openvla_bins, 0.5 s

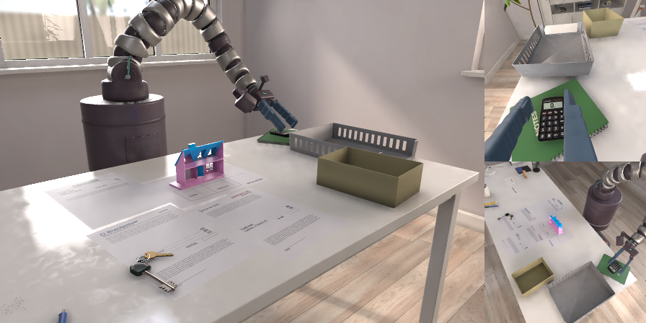R 156 -134 1463, 57 75 -34, -67 19 -71, 76. Camera 381, 0 -95 -31

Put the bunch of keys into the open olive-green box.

110 123 47 138 132 132 114
